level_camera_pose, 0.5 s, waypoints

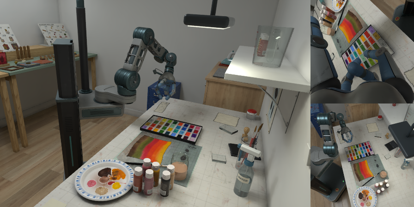R 83 462 1238, -14 75 -64, 30 65 70, 84, tips 0 -126 136, 18 0 157, 0 -23 98, -18 0 158. Base. Camera 629, 2 38 93, 100 -6 0
R521615560486575436530565570084t500500500i500500500m500500500r500500500 B500500500

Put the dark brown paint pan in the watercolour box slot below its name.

R520614560485575435530566569083t500501499r499500501
